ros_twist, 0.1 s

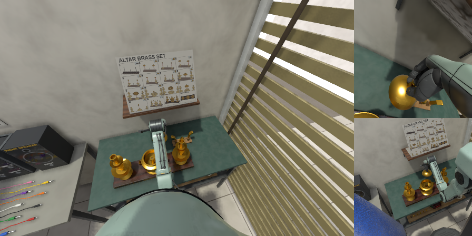R 666 -6 212, 1 0 -100, 99 -17 1, 11, tips 20 37 148, 32 66 150, 8 69 150, -13 51 67. Base. Head -12 46. Camera 109 -17 936, 67 -15 -72, -21 -98 0

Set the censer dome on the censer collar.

twist: {linear: {x: -0.149, y: 0.058, z: 0.173}, angular: {x: 0.01, y: -0.01, z: -0.06}}
gripper: {position: 0.000}
thumb: {thumb_x: 0.000, thumb_y: 0.000, thumb_z: 0.000}
index: {index_x: 0.000, index_y: 0.000, index_z: 0.000}
middle: {middle_x: 0.000, middle_y: 0.000, middle_z: 0.000}
ring: {ring_x: 0.000, ring_y: 0.000, ring_z: 0.000}
cmd_vel: {linear: {x: 0.000, y: 0.000}, angular: {z: 0.00}}
head: {pan: 0.00, tilt: 0.00}
